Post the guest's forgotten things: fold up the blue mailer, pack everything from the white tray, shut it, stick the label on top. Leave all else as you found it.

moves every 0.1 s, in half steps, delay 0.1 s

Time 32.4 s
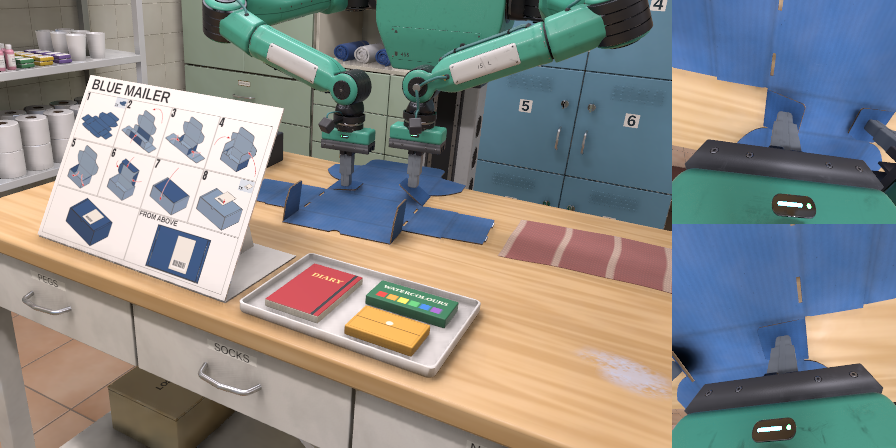C523 R509616582500600499408501538000e436532631 L545611567500600500408500538000e625516541

L493538506
hold
hold
R497472505 L502478499
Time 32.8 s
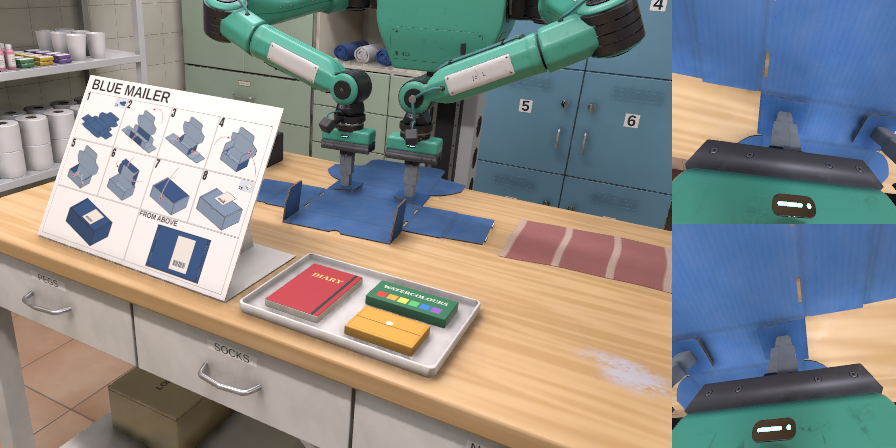C523 R509616582500600499408500538000e436532631 L544615567500600500408500538000e623520541

R491430505 L505444495
R473398493e478440516 L499420473
R452396484e472436526 L491420453
R416430473e464452543 L475450424
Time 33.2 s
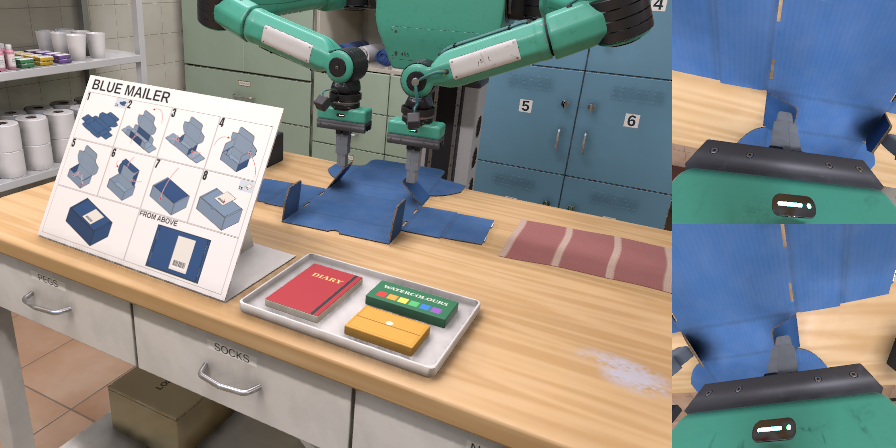C523 R505601581500600500408500538000e433525633 L543604563500600500408500538000e626515541

R388474468e464480551 L465490408
R370502479e461490562 L464530414
R367512497 L474558436
R365514508 L487568468
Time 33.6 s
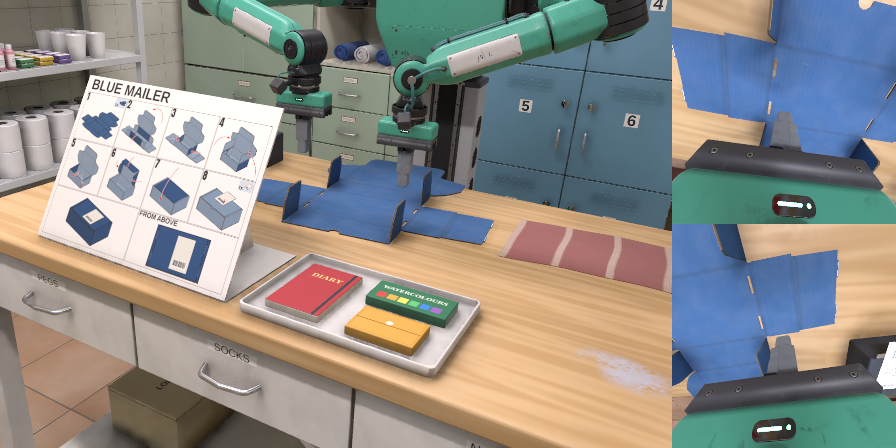C523 R481596576500600500408500538000e425518644 L536604546500600501408500538000e623513541

R370520510 L498562492
R389542510 L501552504
R413568509 L503542503e488524503
R452576505 L502522501e488508501
